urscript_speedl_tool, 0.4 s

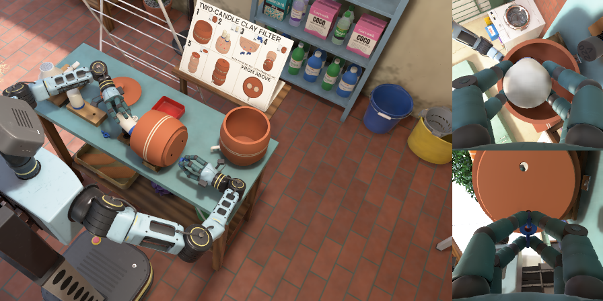R -83 1262 736, -86 0 51, -4 100 -8, 0, tips 19 -5 130, 19 9 130, -19 7 130, -19 -7 130. L -330 1229 904, 50 35 -79, 15 87 48, 33, tips 19 24 130, 19 -25 130, -19 -25 130, -19 25 130. Base. Camera 2194, 5 85 53, 100 -6 0

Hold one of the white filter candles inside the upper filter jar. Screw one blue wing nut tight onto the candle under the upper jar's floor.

speedl(in_tool([0.000, 0.000, 0.000, 0.00, 0.00, 0.00]), a=5) # right
rq_move(255) # right
set_thumb([0.000, 0.000, 0.000]) # right
set_index([0.000, 0.000, 0.000]) # right
set_middle([0.000, 0.000, 0.000]) # right
set_ring([0.000, 0.000, 0.000]) # right
speedl(in_tool([-0.007, 0.002, 0.054, 0.04, -0.26, -0.67]), a=5) # left
rq_move(215) # left
set_thumb([0.000, 0.000, 0.000]) # left
set_index([0.000, 0.000, 0.000]) # left
set_middle([0.000, 0.000, 0.000]) # left
set_ring([0.000, 0.000, 0.000]) # left
set_base([0.000, 0.000, 0.000])
